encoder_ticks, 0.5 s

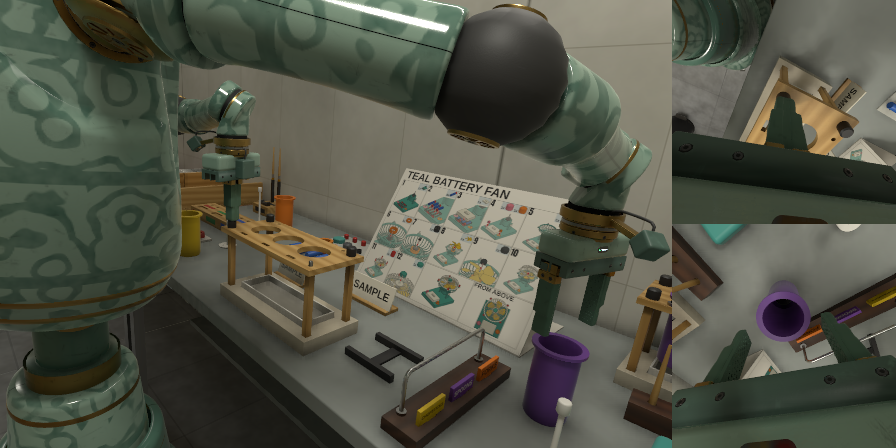R joints 69 63 -77 69 111 -92 -40, 479 -511 149, 0 0 -100, -96 30 0, 82. L joints 66 27 -84 126 108 -122 64, 301 66 179, 1 0 -100, 96 27 1, 0. Torso joints 407. Base. Camera -97 -669 395, 66 71 -26, 74 -66 7
2832,2769,1174,2834,3306,997,1593,82,2801,2350,1093,3483,3272,656,2777,0,407,0,0,2048

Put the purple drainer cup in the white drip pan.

2808,2751,1175,2807,3288,1032,1569,82,2831,2349,1089,3494,3305,657,2796,0,407,0,0,2048
